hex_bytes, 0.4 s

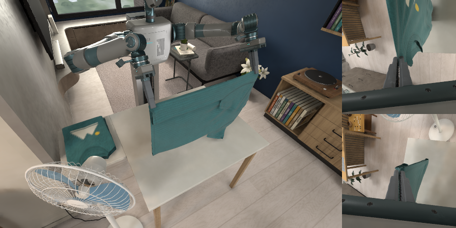R -65 505 571, 26 84 -47, -41 54 74, 4. L 486 502 873, 26 84 -47, -40 54 74, 4. Base. Camera 968, 2 70 72, 100 -3 0

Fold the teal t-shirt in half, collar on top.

800A397A776A7FA804FFF80CA307AA75F7FE806FC3800800800
